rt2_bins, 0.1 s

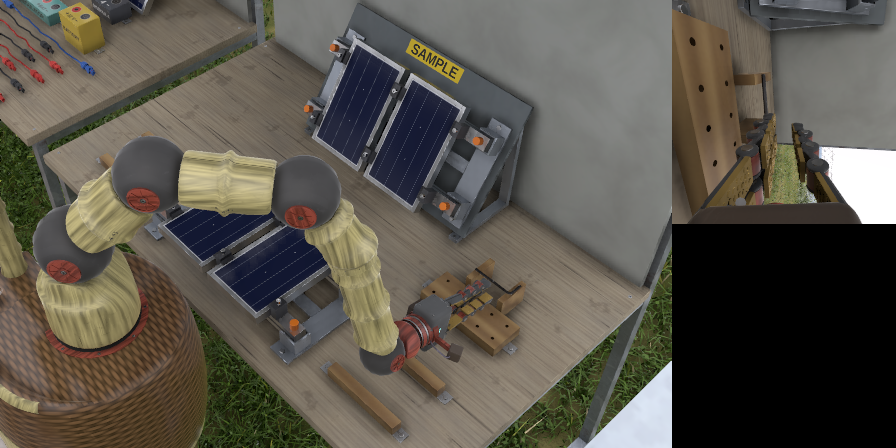R 664 -358 98, 98 2 -19, 19 1 98, 18. Base. Camera -280 -1014 1475, 45 52 -73, 75 -66 0

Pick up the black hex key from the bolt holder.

0 130 128 120 128 128 128 220 128 128 128
